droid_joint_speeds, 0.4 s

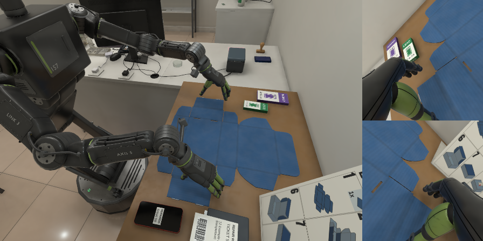R joints 56 21 -41 55 31 -66 18, 677 -243 43, -7 -5 -100, 100 -1 -7, 96, tips 15 -12 123, 21 106 124, 4 106 125, -13 107 122, -28 104 102. L joints 61 18 -49 61 32 -72 28, 669 177 73, -8 6 -100, -100 1 8, 96, tips 15 12 123, 21 -106 124, 4 -106 125, -13 -107 122, -28 -104 102. Torso joints 423. Base. Camera 708 -509 609, -20 67 -72, 97 24 -6

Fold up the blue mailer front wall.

[-0.02, -0.01, 0.00, -0.02, -0.01, 0.03, 0.00, 0.00, 0.000, 0.000, 0.000, 0.000, 0.000, 0.000, 0.000, 0.000, 0.000, 0.000, 0.000, 0.000, 0.000, 0.000, 0.000, -0.05, -0.08, -0.01, -0.21, -0.05, 0.20, -0.03, 0.00, 0.000, 0.000, 0.000, 0.000, 0.000, 0.000, 0.000, 0.000, 0.000, 0.000, 0.000, 0.000, 0.000, 0.000, 0.000, 0.000, 0.000, 0.000, 0.000]
